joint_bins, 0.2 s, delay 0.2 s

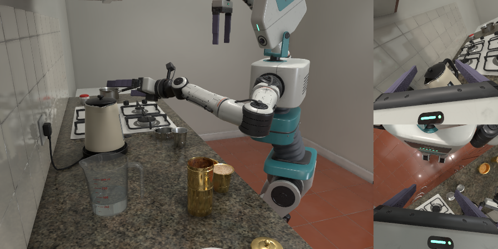R joints 160 -10 -112 47 -17 115 -120, 300 55 431, 0 0 -100, 0 100 0, 128. L joints 107 103 -98 124 -146 26 32, 542 457 265, 100 0 -10, -4 -91 -41, 128. Torso joints 349. Camera -182 1325 492, 43 -84 -32, -89 -46 0

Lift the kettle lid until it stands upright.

128 128 128 128 128 128 128 255 128 117 128 113 136 133 150 255 128
